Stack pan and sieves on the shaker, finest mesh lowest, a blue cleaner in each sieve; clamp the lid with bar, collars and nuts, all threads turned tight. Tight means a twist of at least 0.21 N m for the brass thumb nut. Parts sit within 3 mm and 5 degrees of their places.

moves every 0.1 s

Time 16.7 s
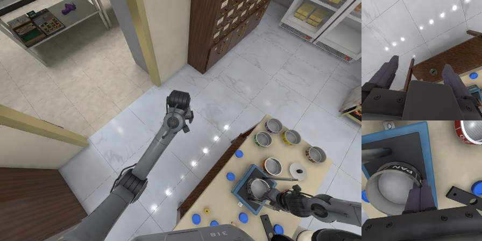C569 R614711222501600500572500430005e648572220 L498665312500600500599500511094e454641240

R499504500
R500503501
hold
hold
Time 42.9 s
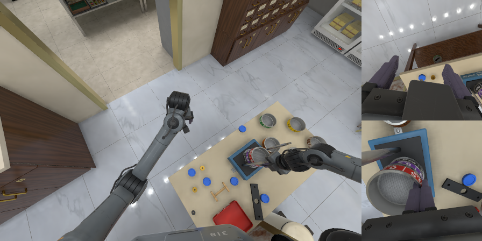C568 R619694268500600500556500417005e652568231 L502664318500600500599500511094e458638245

R500505500
R499504500
R500503500500500499500
hold
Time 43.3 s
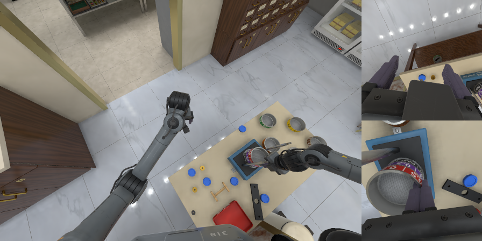C568 R618695268501600500556500417005e652569232 L502664318500600500599500511094e458638245

hold
hold
R500500501500500500511
hold
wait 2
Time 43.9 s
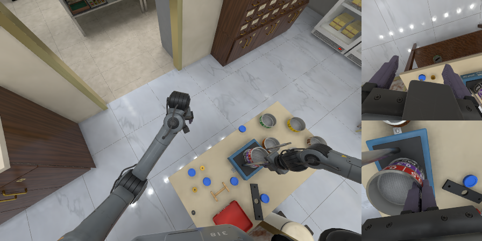C568 R619695268501600500556500417015e652569232 L502664318500600500599500511094e458638245

hold
hold
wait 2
R500494500
R500487500
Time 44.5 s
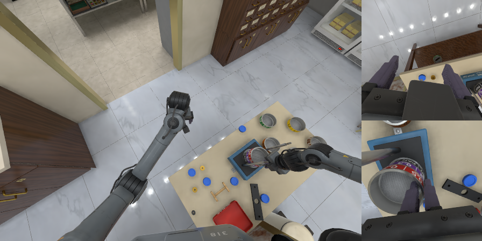C568 R619693268501600500556500417016e652568231 L502664318500600500599500511094e458638245

R500476500
R499467501500500501540
R496463506500499501540
R493463512500497500540
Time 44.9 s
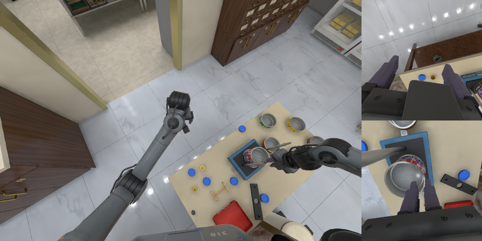C568 R617679270500600500557500418016e653561226 L502664318500600500599500511094e458638245

R489470518500495500540
R486480524499493500540
R483491533499490500539
R481501540500487500500
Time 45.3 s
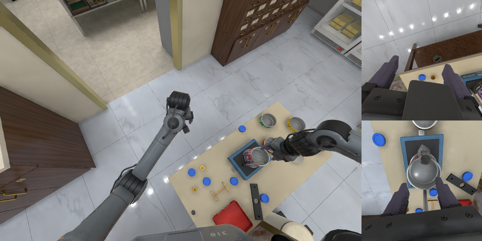C568 R611671283500600500567500426063e652565231 L502664318500600500599500511094e458638245

R483513544500485500500
R486525546500483500500
R491535546500482500500
R497541543500482500500
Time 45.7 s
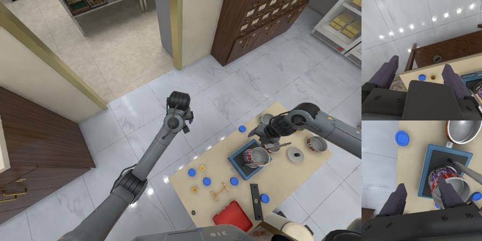C568 R606684303500600499584500446066e646580249 L502664318500600500599500511094e458638245

R504547538500482500500e480527532
R508550535501482500500
R510549535501484500500
R509546534501486499500
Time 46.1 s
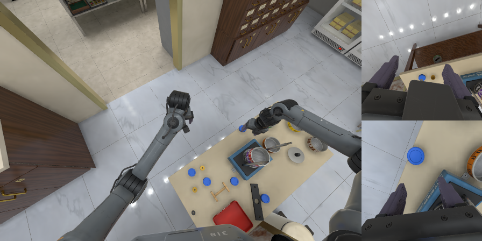C568 R608704319499600499595500469066e635591263 L502663318500600500599500511094e458638246

R507540531501489499500
R505532526501492500500
R504523517501495500500
R502514509501497499500
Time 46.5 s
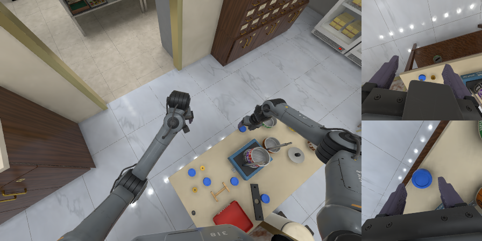C568 R610717329500600500598500480066e623601272 L502663318500600500599500511094e458638246

R501507503
R501502500
hold
hold
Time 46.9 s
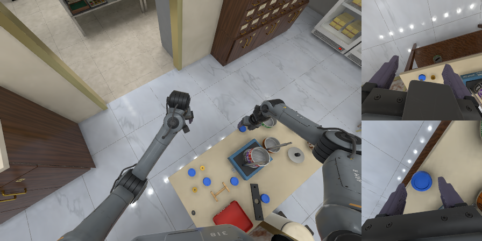C568 R610718329500600500598500481066e622602273 L502663318500600500599500511094e458638246

R500504500
R500509500
R500513499500500501500
R500513499500500501471
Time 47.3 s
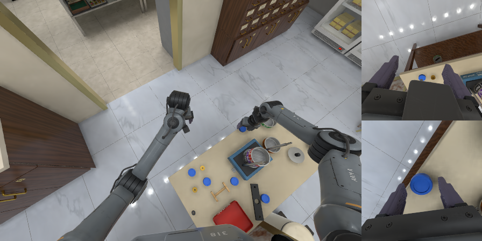C568 R610722329500600500598500481066e620604273 L502663318500600500599500511094e458638245

R500510500
R500505501
R500502500
hold
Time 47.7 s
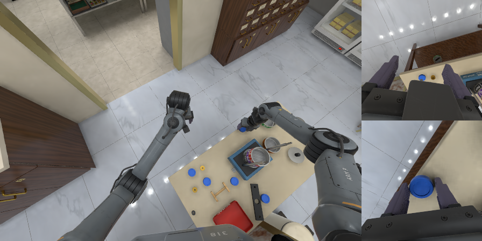C568 R610724329499600500598501481048e618605274 L502663318500600500599500511094e458638245

hold
hold
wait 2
R500495500
R499488498
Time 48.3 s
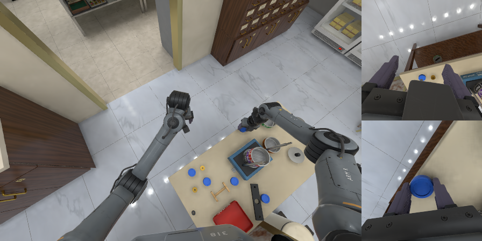C568 R610724328499600500598501481046e619605273 L502663318500600500599500511094e458638246

R498480491
R496473484
R492463476
R489454471
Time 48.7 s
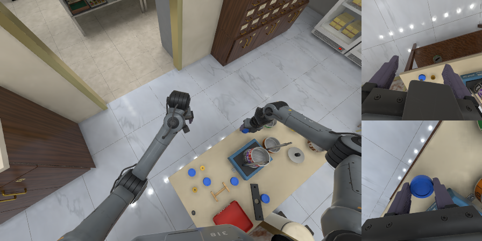C568 R608711322500600501598500481046e630597267 L502663318500600500599500511094e458638245

R488450469
R488450466499501500500
R490454460
R494462455
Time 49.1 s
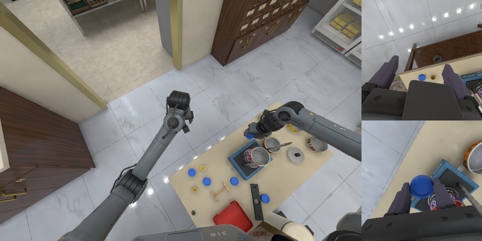C568 R603689306500600501598500480046e642584255 L502663318500600500599500511094e458638245

R501474453
R508484454
R515495457
R519505462
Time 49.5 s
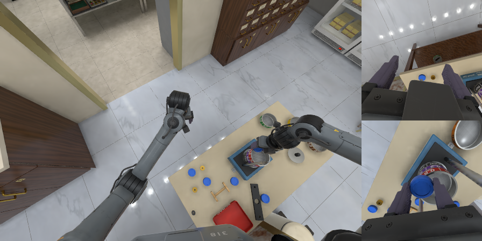C568 R606681286500600500598500480046e650574240 L502663318500600500599500511094e458638245

R517511473
R511515485
R505520494
R501522499
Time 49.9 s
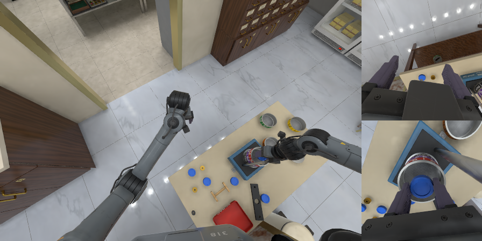C568 R612688278500600500598500480046e651571236 L502663318500600500599500511094e458638245

R500520500
R500514500
R500507500
R501502500
